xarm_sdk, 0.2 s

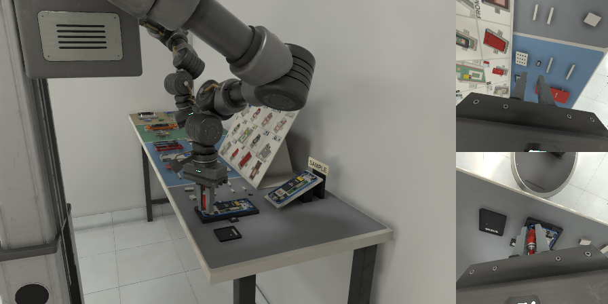R 277 12 40, 0 0 -100, -59 81 0, 15. L 338 348 133, 35 5 -94, -94 1 -35, 22. Base. Camera 105 -773 430, 27 92 -29, 96 -28 0
right.set_servo_cartesian([276.6, 11.7, 39.6, -179.8, 0.1, -143.8])
right.set_gripper_position(114)
left.set_servo_cartesian([338.0, 347.8, 132.8, -159.7, 3.0, -89.5])
left.set_gripper_position(171)
base.move(0.0, 0.0, 0.0)

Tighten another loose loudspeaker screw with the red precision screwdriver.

right.set_servo_cartesian([276.7, 11.9, 38.5, -179.8, 0.1, -143.7])
right.set_gripper_position(3)
left.set_servo_cartesian([338.1, 348.0, 132.7, -159.7, 3.0, -89.6])
